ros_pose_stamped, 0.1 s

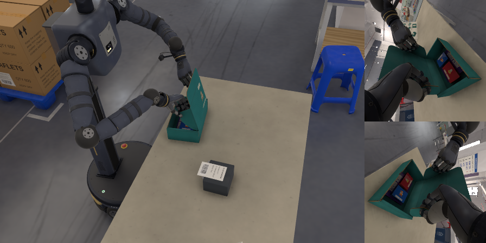R 468 -124 177, 48 -3 -88, 11 99 3, 0, tips 15 35 124, 20 47 123, 4 49 125, -12 54 121, -27 57 109. L 468 88 176, 48 2 -88, -10 99 -3, 0, tips 16 -37 123, 21 -49 123, 5 -51 124, -12 -54 120, -27 -61 109. Base. Camera 799 -1213 1264, -20 68 -71, 97 22 -7
right_pose: {position: {x: 0.4679, y: -0.1240, z: 0.1770}, orientation: {x: 0.058, y: 0.967, z: 0.000, w: 0.249}}
right_gripper: {position: 0.0000}
right_thumb: {thumb_x: 0.0145, thumb_y: 0.0351, thumb_z: 0.1236}
right_index: {index_x: 0.0199, index_y: 0.0474, index_z: 0.1235}
right_middle: {middle_x: 0.0044, middle_y: 0.0488, middle_z: 0.1254}
right_ring: {ring_x: -0.0124, ring_y: 0.0538, ring_z: 0.1207}
right_little: {little_x: -0.0270, little_y: 0.0570, little_z: 0.1089}
left_pose: {position: {x: 0.4678, y: 0.0876, z: 0.1756}, orientation: {x: -0.053, y: 0.967, z: -0.001, w: 0.247}}
left_gripper: {position: 0.0000}
left_thumb: {thumb_x: 0.0162, thumb_y: -0.0371, thumb_z: 0.1234}
left_index: {index_x: 0.0210, index_y: -0.0494, index_z: 0.1234}
left_middle: {middle_x: 0.0047, middle_y: -0.0515, middle_z: 0.1244}
left_ring: {ring_x: -0.0124, ring_y: -0.0538, ring_z: 0.1203}
left_little: {little_x: -0.0274, little_y: -0.0609, little_z: 0.1086}
base: {forward: 0.0000, left: 0.0000, turn_left: 0.000}

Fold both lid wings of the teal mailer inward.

right_pose: {position: {x: 0.4540, y: -0.1233, z: 0.1613}, orientation: {x: 0.071, y: 0.944, z: 0.001, w: 0.324}}
right_thumb: {thumb_x: 0.0168, thumb_y: 0.0530, thumb_z: 0.1171}
right_index: {index_x: 0.0199, index_y: 0.0394, index_z: 0.1195}
right_middle: {middle_x: 0.0049, middle_y: 0.0402, middle_z: 0.1205}
right_ring: {ring_x: -0.0124, ring_y: 0.0528, ring_z: 0.1207}
right_little: {little_x: -0.0271, little_y: 0.0570, little_z: 0.1089}
left_pose: {position: {x: 0.4539, y: 0.0865, z: 0.1609}, orientation: {x: -0.061, y: 0.945, z: -0.004, w: 0.322}}
left_thumb: {thumb_x: 0.0173, thumb_y: -0.0555, thumb_z: 0.1156}
left_index: {index_x: 0.0200, index_y: -0.0405, index_z: 0.1193}
left_middle: {middle_x: 0.0049, middle_y: -0.0454, middle_z: 0.1213}
left_ring: {ring_x: -0.0115, ring_y: -0.0523, ring_z: 0.1203}
